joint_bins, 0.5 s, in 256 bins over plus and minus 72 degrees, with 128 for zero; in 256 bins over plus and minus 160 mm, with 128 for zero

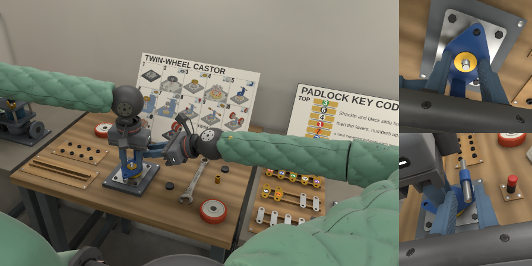R joints 86 57 -106 118 -40 14 -66, 700 -77 85, 21 90 -38, 97 -23 0, 24. L joints 91 27 -100 111 87 -81 75, 671 -30 53, -1 0 -100, 14 99 0, 36. Torso joints 646. Base. Camera -45 -251 665, 83 3 -56, 8 -100 6

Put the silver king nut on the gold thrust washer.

138 136 123 131 104 141 140 56 137 132 133 130 138 122 125 84 127 128 128 128
